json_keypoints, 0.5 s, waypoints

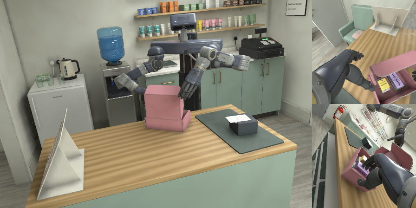R 493 -123 966, 17 32 -93, -3 95 32, 40, tips 15 20 124, 21 75 125, 4 75 125, -13 74 121, -28 77 109. L 618 131 1108, -13 -47 -87, -99 8 11, 96, tips 15 12 123, 21 -106 124, 4 -106 125, -12 -107 121, -28 -102 103. Base. Camera 1919 463 1555, -87 -34 -35, -33 94 -8
{"right": {"points": [472.5, -161.0, 1077.8, 493.8, -151.5, 956.2, 491.9, -94.1, 975.4], "thumb": [15.2, 19.6, 124.2], "index": [21.0, 75.0, 125.4], "middle": [4.0, 75.1, 124.8], "ring": [-12.7, 74.2, 121.2], "little": [-27.8, 76.6, 109.3]}, "left": {"points": [634.0, 187.3, 1213.0, 560.7, 135.2, 1114.7, 675.7, 126.4, 1102.0], "thumb": [15.1, 11.6, 123.2], "index": [21.4, -105.7, 124.2], "middle": [3.7, -106.3, 125.2], "ring": [-12.1, -106.6, 121.5], "little": [-27.7, -102.3, 103.4]}, "base": [0.0, 0.0, 0.000]}

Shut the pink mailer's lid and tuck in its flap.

{"right": {"points": [482.7, -212.5, 1040.3, 490.6, -158.2, 929.1, 494.0, -111.3, 969.6], "thumb": [15.0, 18.4, 124.4], "index": [21.1, 75.2, 125.4], "middle": [4.0, 75.1, 124.6], "ring": [-13.1, 75.7, 121.1], "little": [-27.2, 78.2, 108.8]}, "left": {"points": [613.5, 62.9, 1207.3, 536.9, 60.5, 1098.3, 650.6, 46.7, 1080.3], "thumb": [15.2, 11.9, 123.3], "index": [21.3, -105.5, 124.3], "middle": [3.8, -106.5, 125.2], "ring": [-12.2, -106.1, 121.6], "little": [-28.2, -104.3, 102.2]}}
